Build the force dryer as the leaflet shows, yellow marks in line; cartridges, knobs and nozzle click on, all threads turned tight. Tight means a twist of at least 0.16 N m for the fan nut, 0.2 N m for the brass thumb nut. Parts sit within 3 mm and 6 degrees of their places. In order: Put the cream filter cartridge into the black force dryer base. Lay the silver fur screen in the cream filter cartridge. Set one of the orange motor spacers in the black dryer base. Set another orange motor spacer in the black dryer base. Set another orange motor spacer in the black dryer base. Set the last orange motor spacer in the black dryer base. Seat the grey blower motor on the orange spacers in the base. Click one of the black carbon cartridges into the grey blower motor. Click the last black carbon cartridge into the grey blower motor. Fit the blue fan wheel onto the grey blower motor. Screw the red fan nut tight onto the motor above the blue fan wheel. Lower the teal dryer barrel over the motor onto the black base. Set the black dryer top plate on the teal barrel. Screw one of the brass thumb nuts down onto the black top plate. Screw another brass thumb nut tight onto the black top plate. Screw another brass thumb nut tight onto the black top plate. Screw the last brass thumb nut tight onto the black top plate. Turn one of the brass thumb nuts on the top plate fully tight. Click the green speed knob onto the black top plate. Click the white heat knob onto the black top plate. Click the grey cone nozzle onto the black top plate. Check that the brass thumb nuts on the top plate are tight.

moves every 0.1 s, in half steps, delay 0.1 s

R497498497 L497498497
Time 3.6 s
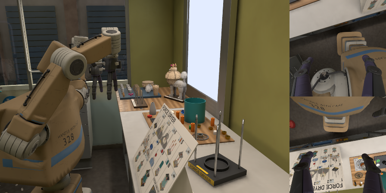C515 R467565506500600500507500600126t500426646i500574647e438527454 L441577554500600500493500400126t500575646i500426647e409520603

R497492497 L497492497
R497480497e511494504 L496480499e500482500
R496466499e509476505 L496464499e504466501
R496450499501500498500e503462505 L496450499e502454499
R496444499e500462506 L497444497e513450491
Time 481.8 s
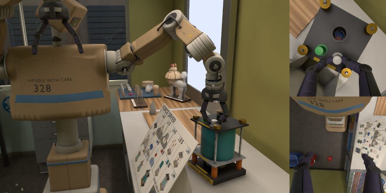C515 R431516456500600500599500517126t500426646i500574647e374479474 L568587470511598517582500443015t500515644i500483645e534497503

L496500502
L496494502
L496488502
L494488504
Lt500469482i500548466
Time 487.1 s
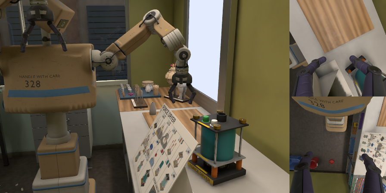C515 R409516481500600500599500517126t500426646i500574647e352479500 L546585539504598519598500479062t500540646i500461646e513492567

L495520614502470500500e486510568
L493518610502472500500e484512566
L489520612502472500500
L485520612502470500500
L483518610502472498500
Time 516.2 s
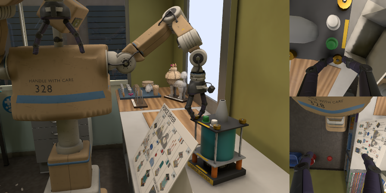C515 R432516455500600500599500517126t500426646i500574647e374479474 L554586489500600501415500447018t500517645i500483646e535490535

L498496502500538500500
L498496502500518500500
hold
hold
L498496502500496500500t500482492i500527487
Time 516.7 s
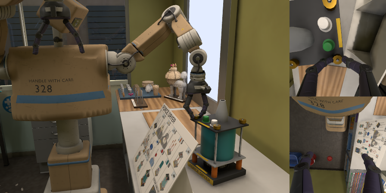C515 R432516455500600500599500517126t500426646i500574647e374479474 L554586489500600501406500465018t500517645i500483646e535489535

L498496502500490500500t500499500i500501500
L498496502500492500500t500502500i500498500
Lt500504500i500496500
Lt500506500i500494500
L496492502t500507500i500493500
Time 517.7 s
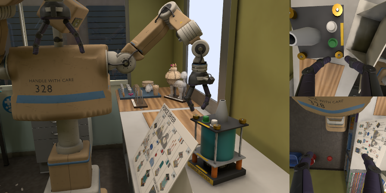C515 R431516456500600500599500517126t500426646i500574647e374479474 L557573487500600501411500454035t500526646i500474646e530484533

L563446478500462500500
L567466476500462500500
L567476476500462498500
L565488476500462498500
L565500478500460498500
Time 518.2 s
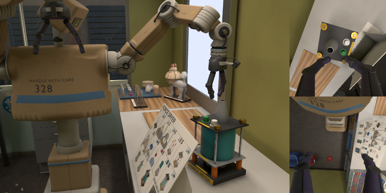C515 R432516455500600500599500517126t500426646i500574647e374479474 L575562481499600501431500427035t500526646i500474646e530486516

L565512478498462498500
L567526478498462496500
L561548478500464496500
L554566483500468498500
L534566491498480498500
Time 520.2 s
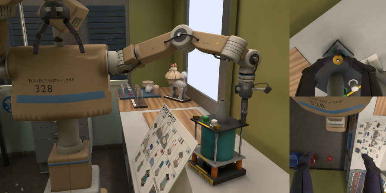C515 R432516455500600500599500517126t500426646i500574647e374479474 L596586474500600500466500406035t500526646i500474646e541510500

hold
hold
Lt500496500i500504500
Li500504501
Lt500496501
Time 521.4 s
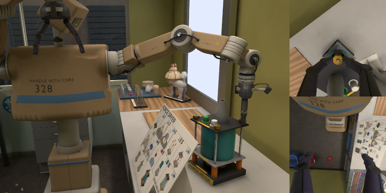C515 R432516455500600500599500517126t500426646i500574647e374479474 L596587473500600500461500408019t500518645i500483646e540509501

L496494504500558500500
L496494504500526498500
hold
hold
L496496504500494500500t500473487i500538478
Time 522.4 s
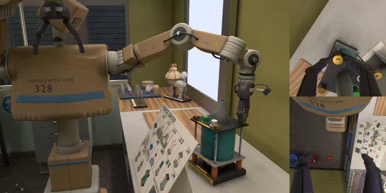C515 R432516456500600500599500517126t500426646i500574647e374479474 L596587474500600500439500421024t500521646i500480646e540508501

L496474502498480500500t500507500
L494456506498460500500t500502500i500497500e496502488
L486456516500444500500
L481468529500434500500
L477478541500428500500
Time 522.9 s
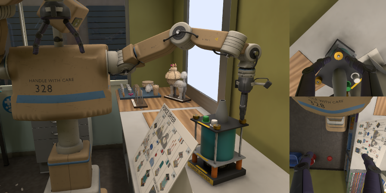C515 R432516455500600500599500517126t500426646i500574647e374478474 L595580475500600500467500406035t500526646i500475646e540505503

L475486547500430500500
L473488549502430500500
L473488547502430500500e503480552
L473490545502430500500e497476554
L471490547500428500500e497478556
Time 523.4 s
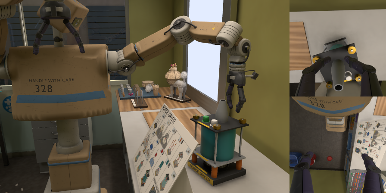C515 R432516456500600500599500517126t500426646i500574647e374479474 L590577487501600500530499404035t500526646i500475646e541499518

L473490549500428500500e495482550
L473490549500430500500e491480546
L473490547500430500500e489480544
L475494543500432502500e491488538
L483516532500450502500e501502526
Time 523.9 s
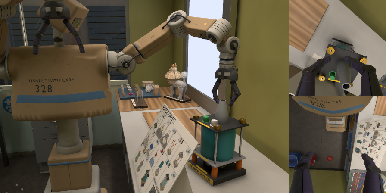C515 R432516456500600500599500517126t500426646i500574647e374479474 L584575498501600500581499441035t500526646i500475646e539494533

L489534520502470500500
L492528510
L496510504
L496498502500500500500
hold
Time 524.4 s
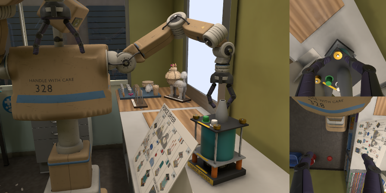C515 R432516455500600500599500517126t500426646i500574647e374479474 L582581502500600500590500457035t500526646i500475646e540496536

L496498502
L498508502
L498518504498500502500
L498522504
L498520502
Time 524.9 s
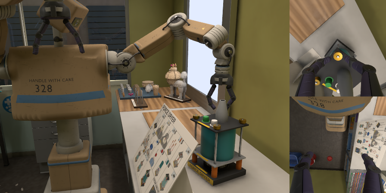C515 R432516455500600500599500517126t500426646i500574647e374479474 L582583502499600500591500458035t500526646i500475646e541498537

hold
L496502502
hold
Lt500496500i500504500
hold
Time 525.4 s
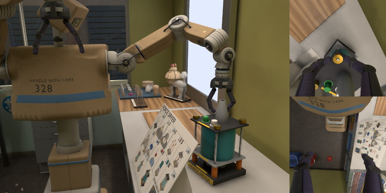C515 R432516455500600500599500517126t500426646i500574647e374479474 L582586502499600500591500458033t500525646i500475646e541499537

Li500504500
Lt500496500i500504500
Li500504500
Lt500496500i500504500
Lt500501500i500504500
Lt500494498i500510497
Lt500480491i500529486
Lt500467483i500543472
L498496502500504500500t500466480i500546468
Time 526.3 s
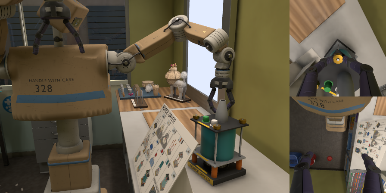C515 R432516456500600500599500517126t500426646i500574647e374479474 L582586502499600500591500457019t500519645i500483646e542499537

L496496502500524500500t500466480i500546467
L496496502500544500500
L496494502500536498500t500467481
hold
hold
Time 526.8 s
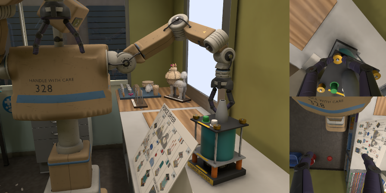C515 R432516455500600500599500517126t500426646i500574647e374479474 L582586502500600500579500439018t500517645i500483646e541498536

L496494502500516500500
L496494502500530500500
L496494502500526500500
hold
hold
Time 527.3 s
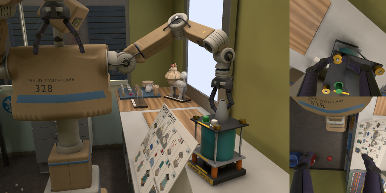C515 R432516455500600500599500517126t500426646i500574647e374478474 L582586502499600500570501429018t500517645i500483646e540497536

L496496502500494500500t500474487i500538478
L496496502500488500500t500491497i500514495
L496494502500492500500t500501500i500499500
Lt500503500i500497500
L496496502t500505500i500495500
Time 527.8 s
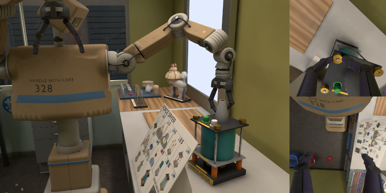C515 R432516456500600500599500517126t500426646i500574647e374479474 L582586502499600500574501433021t500519645i500481646e541497536

L496492502t500506500i500494500
L496470502t500506500i500494500
L496442502t500503501
L496418502
L494406502
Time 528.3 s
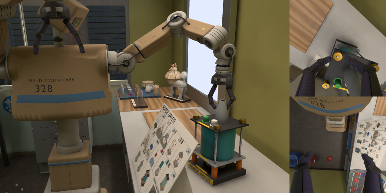C515 R432516456500600500599500517126t500426646i500574647e374479474 L582578502499600500574501433035t500526646i500474646e537492534

L486402504
L474404507
L456412513
L446426515
L450442515
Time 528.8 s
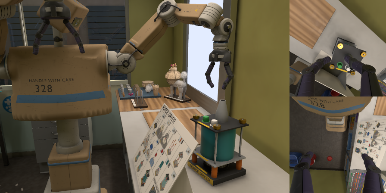C515 R432516455500600500599500517126t500426646i500574647e374479474 L576555503500600500574500433036t500526646i500474646e526480534

L462454511500500500500
L478476507
hold
hold
hold
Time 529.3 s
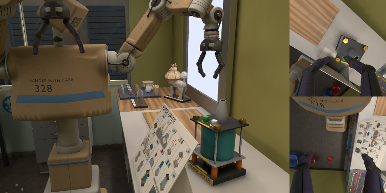C515 R432516455500600500599500517126t500426646i500574647e375479474 L570547505500600500574500433036t500526646i500474646e521476536

hold
hold
L496496502
hold
hold
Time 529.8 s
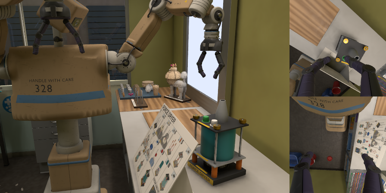C515 R432516456500600500599500517126t500426646i500574647e374479474 L570547505500600500574500433036t500526646i500474646e521476536

hold
hold
hold
hold
hold
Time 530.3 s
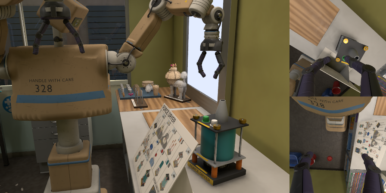C515 R432516456500600500599500517126t500426646i500574647e374479474 L570547505500600500574500433036t500526646i500474646e521476536

done
